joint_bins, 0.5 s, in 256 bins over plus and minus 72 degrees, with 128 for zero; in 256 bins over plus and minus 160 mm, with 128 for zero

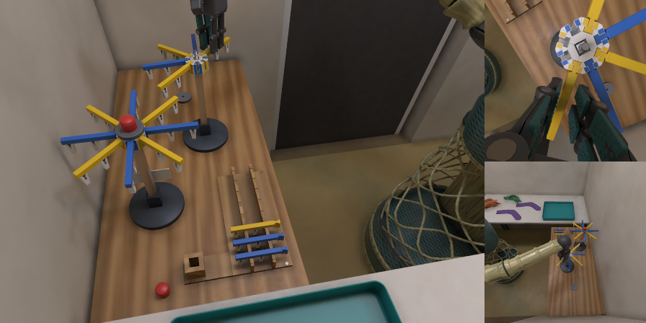R joints 130 50 49 78 116 88 -16, 825 -484 1025, 0 0 -100, 56 -83 0, 21. Torso joints 504. Base. Camera 1056 314 1497, -24 -60 -76, -93 37 0

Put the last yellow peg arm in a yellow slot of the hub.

128 120 135 131 131 131 108 49 128 128 128 128
